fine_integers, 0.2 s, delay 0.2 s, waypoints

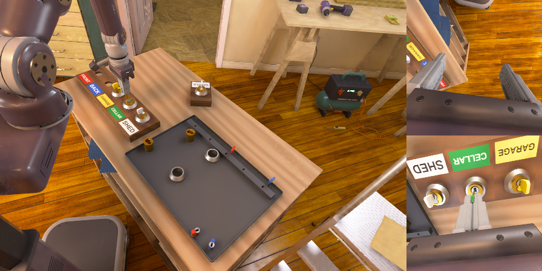R 425 -293 928, -1 0 -100, 81 58 -1, 5. L 346 59 1100, 0 0 -100, 0 100 0, 94. Base. Camera -358 -466 1555, 64 -13 -76, -11 -99 7
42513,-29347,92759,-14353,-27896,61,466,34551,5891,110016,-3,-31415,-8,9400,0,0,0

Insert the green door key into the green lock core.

42629,-29289,91992,-14458,-27811,-46,25,34581,5872,110008,-3,-31422,3,9400,1,1,0
